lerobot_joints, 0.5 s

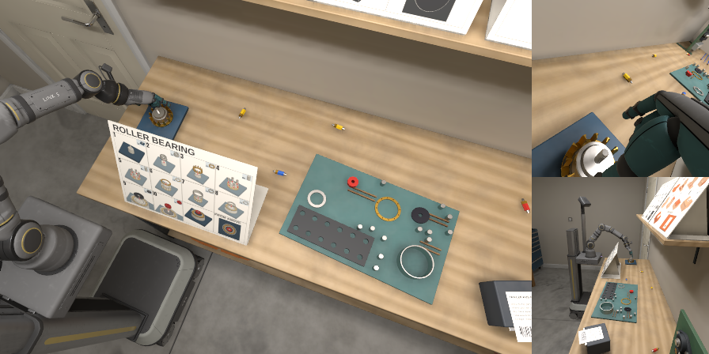R joints -19 29 -25 93 -29 39 96, 584 -82 979, 24 9 -97, 31 -95 -1, 61, tips 13 -11 103, 13 89 104, 5 36 61. Torso joints 544. Base. Camera 175 -696 1871, 32 18 -93, 38 -92 -5
{"j1.pos": -19.1, "j2.pos": 28.7, "j3.pos": -24.8, "j4.pos": 93.1, "j5.pos": -29.4, "j6.pos": 39.0, "j7.pos": 96.1, "grip.pos": 75, "thumb_x.pos": 12.9, "thumb_y.pos": -10.6, "thumb_z.pos": 103.2, "index_x.pos": 13.3, "index_y.pos": 89.0, "index_z.pos": 103.9, "middle_x.pos": 5.0, "middle_y.pos": 36.1, "middle_z.pos": 60.7, "t1.pos": 543.9, "forward.pos": 0.0, "left.pos": 0.0, "turn_left.pos": 0.0}

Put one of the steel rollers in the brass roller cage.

{"j1.pos": -18.7, "j2.pos": 27.3, "j3.pos": -24.5, "j4.pos": 92.0, "j5.pos": -28.9, "j6.pos": 41.0, "j7.pos": 94.3, "grip.pos": 72, "thumb_x.pos": 12.9, "thumb_y.pos": -7.7, "thumb_z.pos": 104.2, "index_x.pos": 13.3, "index_y.pos": 87.0, "index_z.pos": 104.9, "middle_x.pos": 5.0, "middle_y.pos": 36.2, "middle_z.pos": 62.2, "t1.pos": 544.0, "forward.pos": 0.0, "left.pos": 0.2, "turn_left.pos": 0.0}
